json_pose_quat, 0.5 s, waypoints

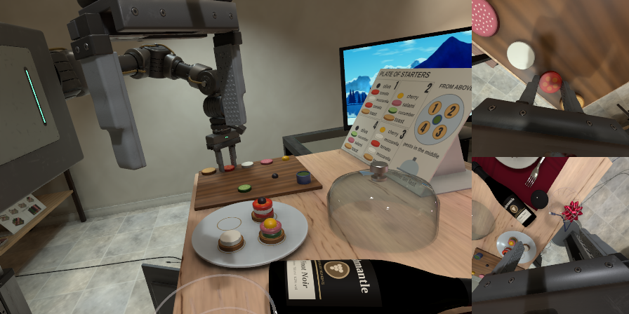R 431 -213 305, 0 0 -100, -64 -77 0, 110. L 432 494 26, 0 0 -100, -81 -58 0, 43. Base. Camera 464 -450 349, 0 95 -30, 99 -5 -15
{"right": {"position": [0.431, -0.213, 0.305], "rotation": [0.001, -0.940, 0.342, 0.001], "gripper": 0.110}, "left": {"position": [0.432, 0.494, 0.026], "rotation": [0.001, 0.890, -0.456, -0.001], "gripper": 0.043}, "base": [0.000, 0.000, 0.000]}

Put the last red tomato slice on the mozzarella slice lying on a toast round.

{"left": {"position": [0.432, 0.458, 0.048], "rotation": [0.001, 0.890, -0.457, -0.001], "gripper": 0.038}}
